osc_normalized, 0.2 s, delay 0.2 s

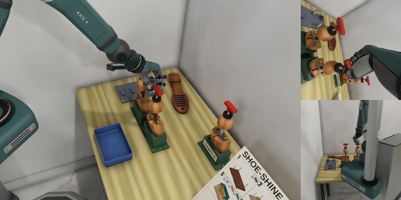R 469 -349 1056, -6 -42 -90, 98 -18 1, 13, tips 21 35 122, 19 64 125, 4 61 124. Base. Camera -188 -633 1687, 65 31 -69, 46 -89 4

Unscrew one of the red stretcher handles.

[-0.006, 0.003, -0.003, -0.200, 0.002, 0.143, 1.00, -0.005, 0.006, -0.006, 0.000, 0.000, 0.000, 0.006, -0.004, -0.005, 0.000, 0.000, 0.000]
